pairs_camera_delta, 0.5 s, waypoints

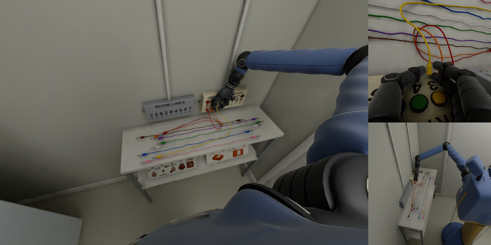R 242 -109 989, -29 66 69, -92 -1 -38, 13, tips 0 -20 176, 15 16 177, -15 15 177. Base. Head -22 48. Camera 791, 0 -67 -75

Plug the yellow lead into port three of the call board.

position x=+13 y=+7 z=-24 rotation rx=+2.6 ry=+3.3 rz=-2.2 grip=+2 thumb thumb_x=+0 thumb_y=+1 thumb_z=-1 index index_x=+0 index_y=+2 index_z=+0 middle middle_x=+0 middle_y=+4 middle_z=+0 | base forward=+0 left=+0 turn_left=+0.0
